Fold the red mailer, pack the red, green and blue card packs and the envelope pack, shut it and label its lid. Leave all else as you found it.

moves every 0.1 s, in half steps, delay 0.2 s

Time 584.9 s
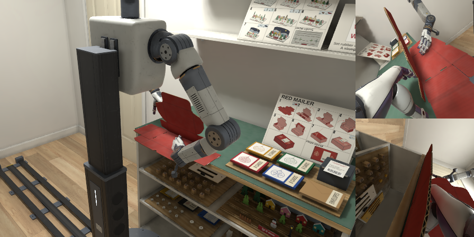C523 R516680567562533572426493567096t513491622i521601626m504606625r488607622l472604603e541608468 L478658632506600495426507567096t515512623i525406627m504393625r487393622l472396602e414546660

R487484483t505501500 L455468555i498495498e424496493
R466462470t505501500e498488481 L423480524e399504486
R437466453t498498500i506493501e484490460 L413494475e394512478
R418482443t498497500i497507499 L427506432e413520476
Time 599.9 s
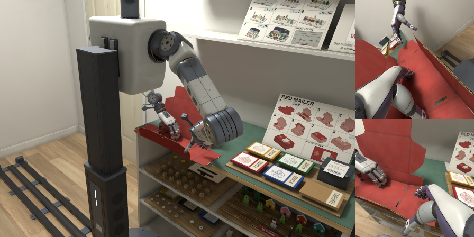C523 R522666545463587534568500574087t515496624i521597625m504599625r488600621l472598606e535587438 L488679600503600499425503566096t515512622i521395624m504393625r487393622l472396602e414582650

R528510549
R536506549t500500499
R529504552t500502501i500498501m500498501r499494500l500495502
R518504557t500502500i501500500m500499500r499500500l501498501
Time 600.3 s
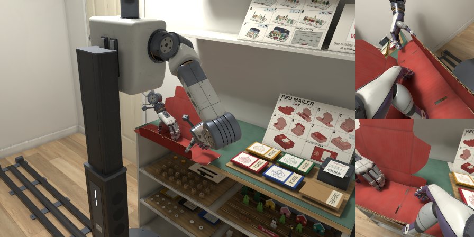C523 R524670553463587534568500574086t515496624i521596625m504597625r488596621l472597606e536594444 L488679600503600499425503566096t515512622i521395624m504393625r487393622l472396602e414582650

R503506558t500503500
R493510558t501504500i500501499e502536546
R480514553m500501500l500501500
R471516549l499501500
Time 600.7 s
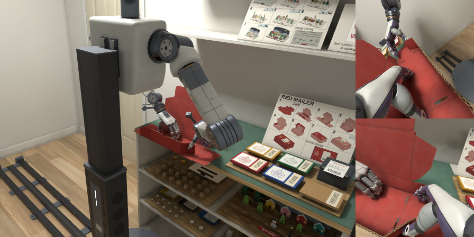C523 R527671564463587534567500574084t514496624i521596626m504595625r487596621l473595607e540599452 L489679600503600499425503566096t515512622i521395624m504394625r487393622l472396602e414582650

R459516538t502502500l499502499
R457514529
R468510515
hold
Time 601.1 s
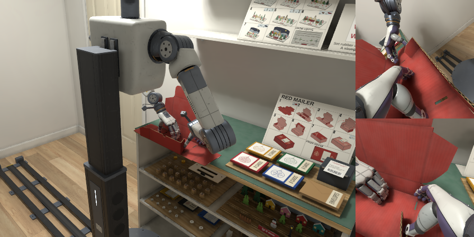C523 R520674573463587533567500574082t514499624i521596625m504596625r487596621l472596607e536607460 L489679600503600499425503566096t515512622i521395624m504394625r487393622l472396602e414582650

R500502502t502499500
hold
Rt501498500
R506500499
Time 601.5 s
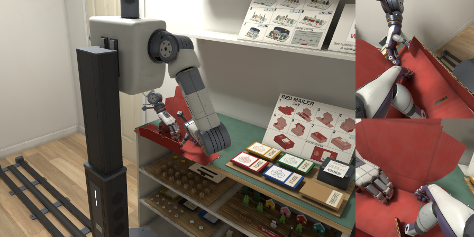C523 R517674574463587534567500574082t515500624i521596625m504596625r487596621l473594607e533609461 L489679600503600499425503566096t515512622i521395624m504394625r487393622l472396602e414582650

R534492477 Lm500514503
R562484450t500498500
R566482425 Lt499495501
R556486412e537422436
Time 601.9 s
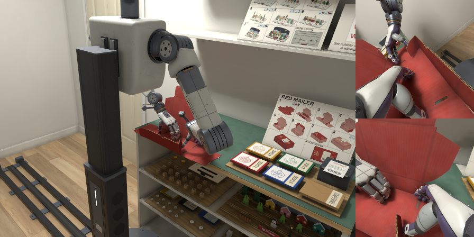C523 R521673570463587534568500574083t516499624i521596625m504596625r487596621l473594607e534608459 L488679600503600499425503566096t515512622i521395624m504393625r487393622l472396602e414582650

R564486424t499500500e542422450
R582486453e552430477
R589488504
R579492548 Lm501514502
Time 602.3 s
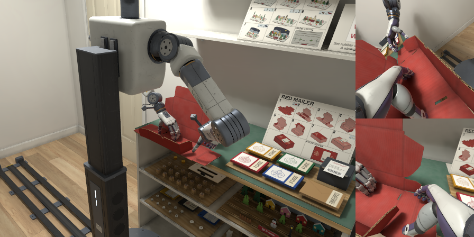C523 R533670556463587534567500574084t516497624i521596625m504596625r487596621l473594607e543593448 L488679600503600499425503567096t515512622i521395624m504394625r487393622l472396602e414582650

R532498579
R482504582
R453510547
R452512502 Lt499495501
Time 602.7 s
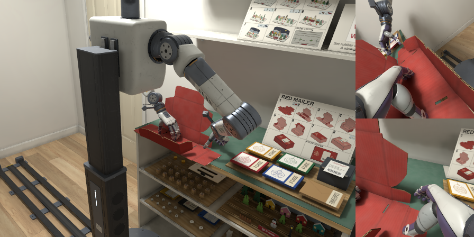C523 R546668564463586534567500574084t515497624i521596625m504596625r487596621l473594607e553589454 L489679600503600499425503567096t515512622i521395624m504394625r487393622l472396602e414582650

R455510472
R456506466
R455506473 Lm501513502
R448508484i500498501
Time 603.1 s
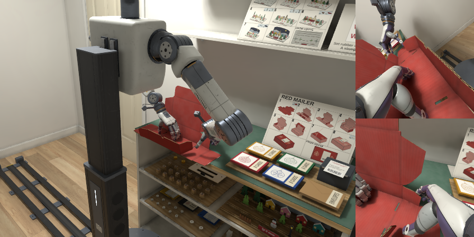C523 R536670564463587534568500574085t515497624i521597625m504596625r487596621l473594607e547596455 L489679600503600499425503567096t515512622i521395624m504394625r487393622l472396602e414582650

R445510498e465520492
R441514509i502494501e467526503
R450516522i501495501
R454518533i501496501
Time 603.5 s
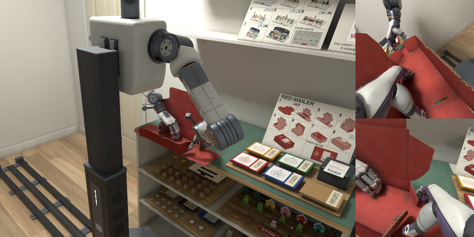C523 R526671561463587534568500574085t515497624i520598625m504596625r487596621l473594607e540598451 L489679600503600499425503567096t515512622i521395624m504394625r487393622l472396602e414582650

R464516543
R471512547
R482508535t504501501i501500500 Lm500512503
Rt505500501
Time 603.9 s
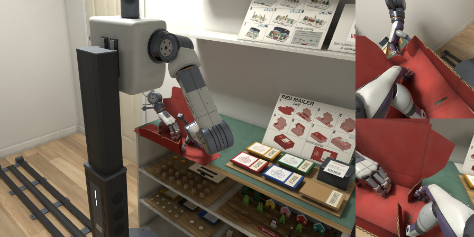C523 R517674567463587534568500574083t511498624i521593626m504596625r487596621l473594607e533605455 L489679600503600499425503567096t515512622i521395624m504394625r487393622l472396602e414582650

Ri501502499
Lt500495501
Rt503498499i500502499
Ri500502500
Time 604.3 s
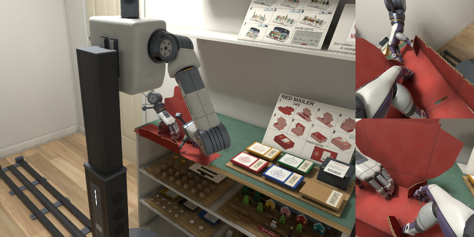C523 R516675570463587534567500574081t515499625i522594626m504596625r487596621l473594607e532608458 L488679600503600499425503567096t515512622i521395624m504394625r487393622l472396602e414582650

Ri500502500
Ri500502500
Rt501498500i500502500
Ri499502500
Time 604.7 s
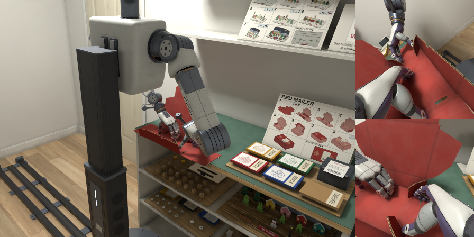C523 R516675570463587534567500574082t516498624i522595625m504596625r487596621l473594607e532608458 L488679600503600499426503567096t515511622i521395624m504394625r487393622l472396602e414582650

Rt500498500
R505500497
R527492471 Lm500512502
R552482440t499498500
